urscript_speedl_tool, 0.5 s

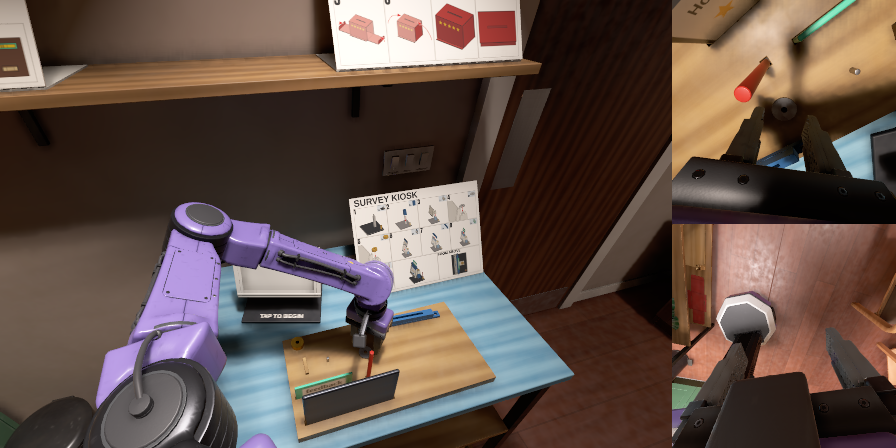R 481 360 -193, 0 100 0, 66 0 -76, 94. L 74 683 436, 0 100 0, -87 0 49, 45. Base. Head 49 37. Camera 753, 0 60 80, 100 0 0

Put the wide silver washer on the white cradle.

speedl(in_tool([0.000, 0.000, 0.000, 0.00, 0.00, 0.00]), a=5) # right
rq_move(0) # right
speedl(in_tool([-0.001, 0.002, 0.002, 0.00, 0.00, 0.00]), a=5) # left
rq_move(132) # left
set_base([0.000, 0.000, 0.000])
set_head([0.00, 0.00])
